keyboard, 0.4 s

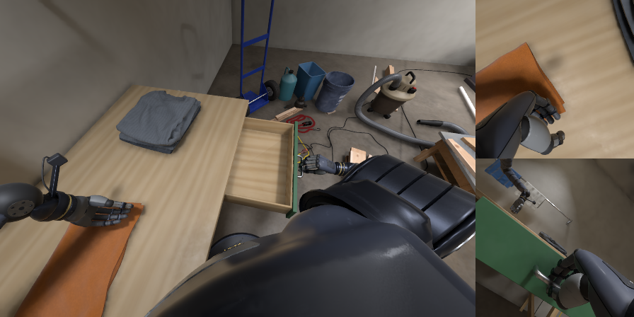R 308 666 362, -75 64 16, -63 -77 13, 5, tips 15 37 124, 22 56 125, 5 57 125, -12 58 122, -28 53 109. L -347 499 141, 76 64 12, 65 -76 -9, 20, tips 15 -30 124, 21 -64 125, 4 -65 125, -12 -65 122, -27 -67 109. Base. Head -28 57. Camera 1378, 0 84 54, 100 0 0

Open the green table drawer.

R> d10 s2 x5
